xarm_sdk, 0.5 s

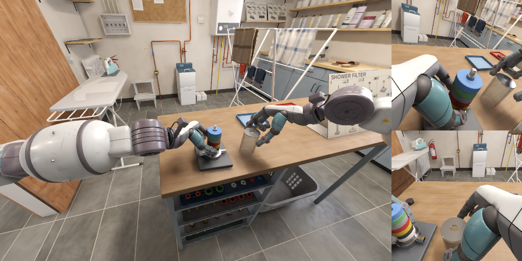R 643 -252 964, -4 57 -82, 100 8 0, 49, tips 21 11 153, 21 105 155, 9 55 92. L 624 -87 933, -6 -76 -65, -100 8 0, 24, tips 22 -28 153, 22 -88 154, 9 -56 78. Base. Camera 254 -5 1285, 80 -4 -60, -5 -100 0
right.set_servo_cartesian([643.2, -251.6, 964.3, 179.7, -35.0, 95.0])
right.set_gripper_position(347)
right.move_thumb(21.3, 10.8, 153.3)
right.move_index(21.4, 105.0, 155.1)
right.move_middle(8.7, 54.6, 92.4)
left.set_servo_cartesian([623.8, -87.1, 932.7, 179.9, -49.6, -94.5])
left.set_gripper_position(171)
left.move_thumb(21.9, -27.7, 152.8)
left.move_index(22.3, -88.0, 154.4)
left.move_middle(8.7, -56.2, 78.3)
base.move(0.0, 0.0, 0.0)

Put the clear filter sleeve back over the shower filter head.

right.set_servo_cartesian([643.4, -249.6, 963.2, 179.7, -35.0, 95.0])
right.set_gripper_position(260)
right.move_thumb(21.4, 19.4, 153.3)
right.move_index(21.5, 96.5, 154.5)
right.move_middle(8.7, 54.9, 92.2)
left.set_servo_cartesian([624.3, -79.9, 937.5, 179.5, -49.5, -94.3])
left.set_gripper_position(190)
left.move_thumb(22.0, -25.3, 152.6)
left.move_index(22.3, -89.2, 154.4)
left.move_middle(8.8, -56.2, 78.2)
